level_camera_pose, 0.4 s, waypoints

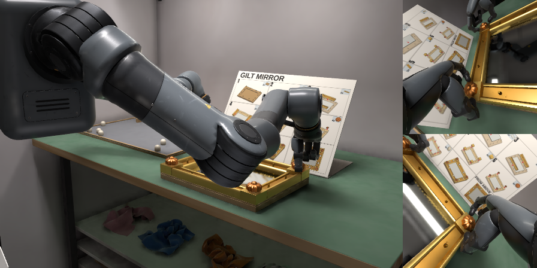R 268 346 997, 0 100 0, 41 0 91, 26, tips 17 17 107, 27 75 109, 6 44 75, -13 40 66. L 58 345 1191, -1 100 -1, -99 -1 11, 26, tips 17 -17 108, 27 -75 109, 6 -43 74, -13 -40 66. Base. Camera 393, 0 25 97, 100 -1 0
R567587499500600500541500591026t500500500i500500500m500500500r500500500 L515586548499600499401499511026t500500500i500500500m500500500r500500500 B500500500

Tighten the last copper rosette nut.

R567587500499600501460499592026i501500500m500500499 L514586548501600500425501434026t500500499
